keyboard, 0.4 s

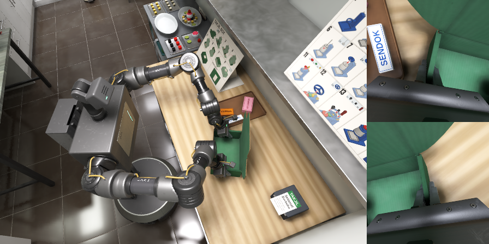R 135 1137 400, 48 87 -7, -14 0 -99, 9. L 170 1148 627, 46 88 -6, -13 0 -99, 9. Base. Camera 1183, -7 84 54, 100 9 0

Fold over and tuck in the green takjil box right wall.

R> x2 L> x2
